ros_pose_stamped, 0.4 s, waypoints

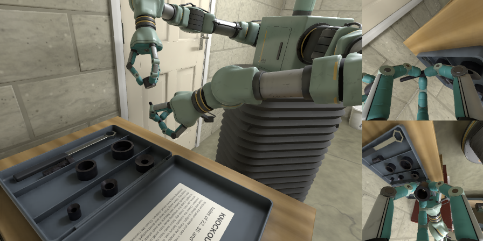R 581 162 953, -3 46 -89, -100 5 6, 28, tips 0 -22 146, 19 11 146, -20 12 146. L 553 240 855, 63 -51 -58, -31 53 -79, 10, tips 0 13 131, 11 -6 132, -12 -6 132. Camera 574 751 1116, -15 -88 -45, -99 14 5
right_pose: {position: {x: 0.5807, y: 0.1621, z: 0.9529}, orientation: {x: -0.663, y: 0.710, z: 0.184, w: 0.149}}
right_gripper: {position: 0.0284}
right_thumb: {thumb_x: 0.0000, thumb_y: -0.0215, thumb_z: 0.1464}
right_index: {index_x: 0.0193, index_y: 0.0111, index_z: 0.1459}
right_middle: {middle_x: -0.0197, middle_y: 0.0117, middle_z: 0.1458}
left_pose: {position: {x: 0.5528, y: 0.2402, z: 0.8552}, orientation: {x: -0.294, y: 0.840, z: -0.387, w: 0.240}}
left_gripper: {position: 0.0100}
left_thumb: {thumb_x: 0.0000, thumb_y: 0.0130, thumb_z: 0.1315}
left_index: {index_x: 0.0111, index_y: -0.0063, index_z: 0.1317}
left_middle: {middle_x: -0.0118, middle_y: -0.0061, middle_z: 0.1316}

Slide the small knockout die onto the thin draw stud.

right_pose: {position: {x: 0.5755, y: 0.1739, z: 0.9415}, orientation: {x: -0.663, y: 0.710, z: 0.185, w: 0.149}}
right_gripper: {position: 0.0139}
right_thumb: {thumb_x: 0.0000, thumb_y: -0.0137, thumb_z: 0.1430}
right_index: {index_x: 0.0083, index_y: 0.0060, index_z: 0.1419}
right_middle: {middle_x: -0.0101, middle_y: 0.0047, middle_z: 0.1410}
left_pose: {position: {x: 0.5574, y: 0.2246, z: 0.8585}, orientation: {x: -0.232, y: 0.841, z: -0.401, w: 0.279}}
left_gripper: {position: 0.0000}
left_thumb: {thumb_x: 0.0000, thumb_y: 0.0092, thumb_z: 0.1287}
left_index: {index_x: 0.0053, index_y: -0.0032, index_z: 0.1279}
left_middle: {middle_x: -0.0068, middle_y: -0.0039, middle_z: 0.1285}
